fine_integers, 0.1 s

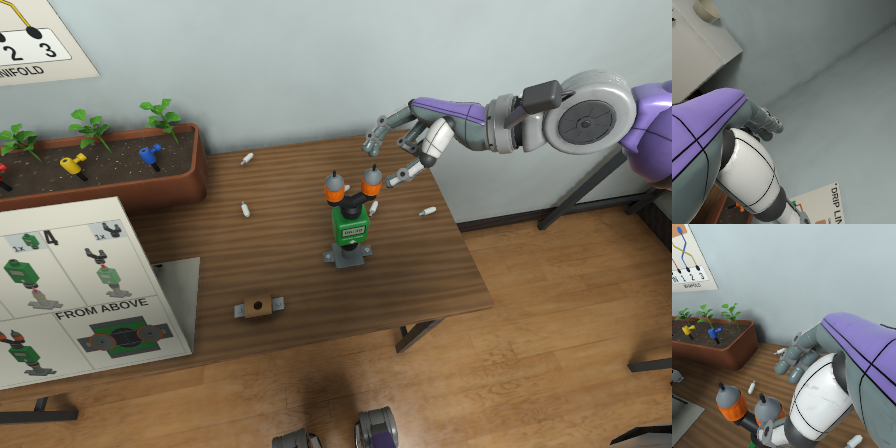R 425 -147 258, -9 74 -67, 99 15 3, 50, tips 16 13 124, 24 78 126, 6 78 125, -10 42 60. L 351 397 668, 95 30 -11, 32 -93 20, 96, tips 15 12 123, 21 -106 124, 4 -106 125, -13 -107 122. Base. Head -13 58. Camera 152 -15 562, 52 -12 -85, -22 -97 0
42482,-14666,25799,-15714,-18495,-7346,4969,1604,1316,12427,2396,7804,12566,581,7766,12538,-997,4193,6046,35113,39713,66792,-22186,-5852,-20464,9600,1501,1197,12309,2110,-10567,12423,398,-10621,12529,-1254,-10688,12155,0,0,0,-2256,10109

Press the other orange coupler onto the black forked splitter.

45665,-15998,27613,-15744,-18323,-7411,6092,1573,888,12431,2396,8427,12569,578,8457,12489,-997,4093,6546,35149,39713,66777,-22190,-5854,-20459,9600,1502,1197,12309,2110,-10567,12423,398,-10621,12529,-1254,-10688,12155,0,3,0,-2248,10106
